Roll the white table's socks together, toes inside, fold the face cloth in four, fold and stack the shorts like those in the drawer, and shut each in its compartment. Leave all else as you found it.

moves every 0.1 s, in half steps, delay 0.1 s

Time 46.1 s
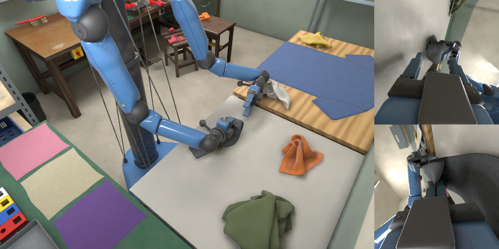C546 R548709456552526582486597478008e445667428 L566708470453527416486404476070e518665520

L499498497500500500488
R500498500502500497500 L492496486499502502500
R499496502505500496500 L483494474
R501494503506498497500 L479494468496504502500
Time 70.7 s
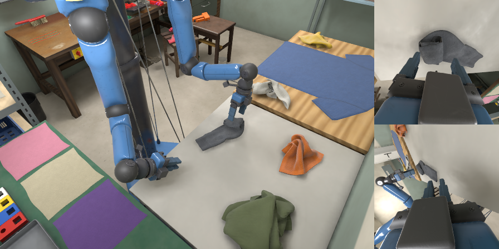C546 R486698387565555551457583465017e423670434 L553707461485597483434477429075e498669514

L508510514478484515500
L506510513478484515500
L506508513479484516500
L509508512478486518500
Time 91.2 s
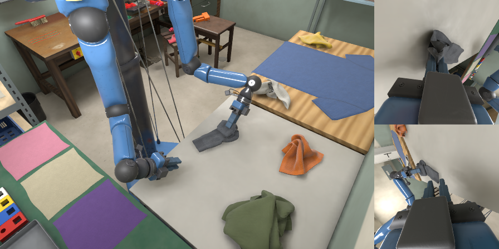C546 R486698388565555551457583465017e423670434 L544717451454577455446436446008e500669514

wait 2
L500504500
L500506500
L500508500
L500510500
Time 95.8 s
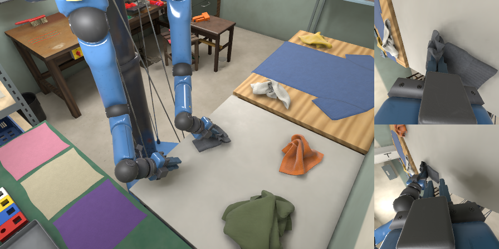C546 R486698388565556551457583465017e423670434 L528715439563569534439572467007e489667499

L495508497509502484500
L497510498508502486500
L497510498507502488500
L500504500504502493500
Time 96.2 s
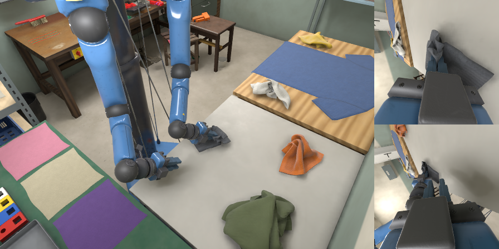C546 R486698388565556551457583465017e423670434 L527717438572559538448581473007e487666495

hold
hold
hold
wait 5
L505490503500500500540
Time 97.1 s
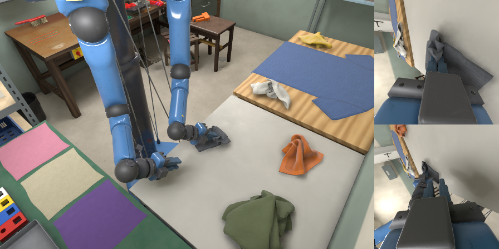C546 R486698388565555551457583465017e423670434 L527717438573557538449582475007e487666494

L512480507500500500540
L514476508501500498540
L514478508501500498540
L509486505500500500532
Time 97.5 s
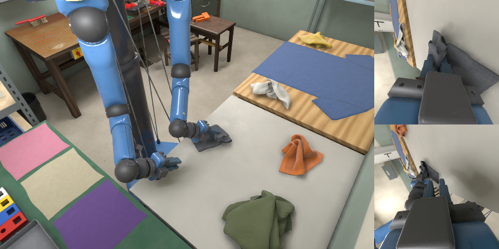C546 R486698388565555551457583465017e423670434 L529714439573557538449582475030e488666496

L502496501
L493498496
L486498492
L483498493
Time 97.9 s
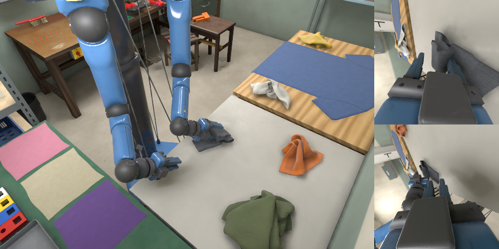C546 R486698388565555551457583465017e423670434 L529712440573557538449582474062e488667497

L483496493
L484496491
L484496491
L488498493
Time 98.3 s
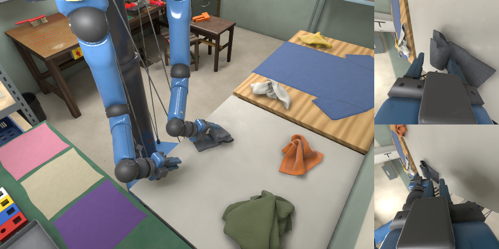C546 R486698388565555551457583465017e423670434 L526712438573557538449582475062e487666495

L491500495
hold
hold
L499498502
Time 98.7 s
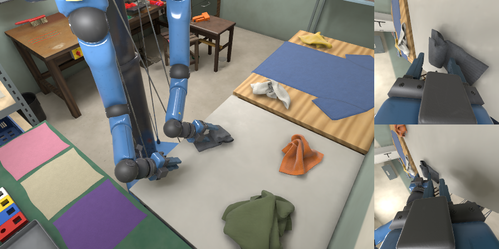C546 R486698388565555551457583465017e423670434 L524711437573557538449582475062e486666493

hold
hold
L498496499494498510522
L498490499487498523500
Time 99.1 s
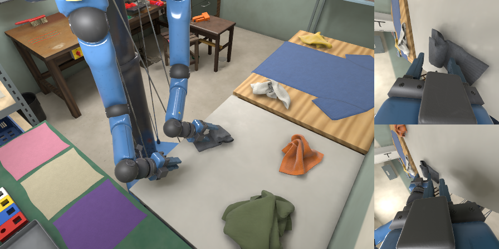C546 R486698388565555551457583465017e423670434 L523711437572558537448581474062e486666494

L498488499485500526500
L497488498485500526500
L497488498485498526500
L497488498487498527500
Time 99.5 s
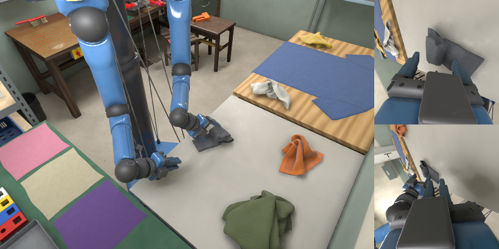C546 R486698388565555551457583465017e423670434 L523709436558575530433566465084e488667498

L497488498487498527500
L497488498485498526500
L502492501485500526500
L508498507485498526500
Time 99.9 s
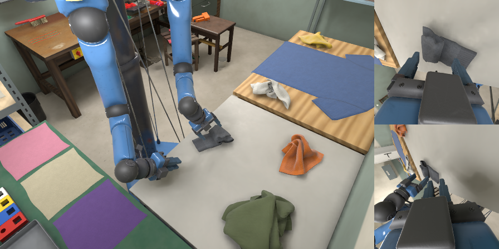C546 R486698388566555551457583465017e423670434 L522706436541589522422546458084e490668501

L511500509486498524500
L509500508487498523500
L509500505486498524500
L510500506486498524500
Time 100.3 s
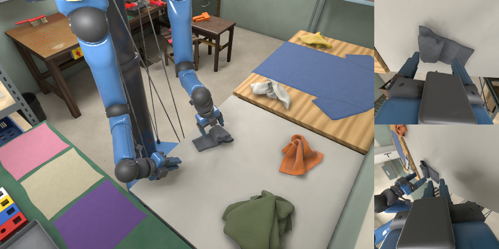C546 R486698388565555551457583465017e423670434 L524706437523597512416526453084e492668505

L509500508486498524500
L509498508486498524500
L509498508486498524500
L509498508486498524500
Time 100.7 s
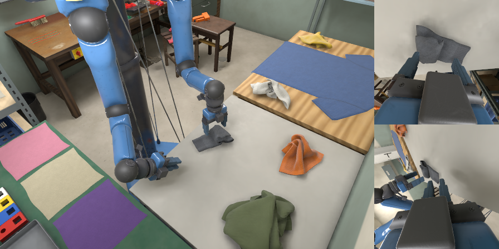C546 R486698388566555551457583465017e423670434 L526706439503600501413504450084e493669508

L510498506486496524500
L509498505487498523500
L505498503492500514500
hold
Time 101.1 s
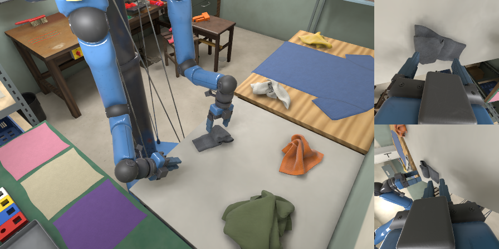C546 R486698388565555551457583465017e423670434 L528706440486599491415483449084e495669510

hold
hold
L503504506498500503508
L509510512495500509500
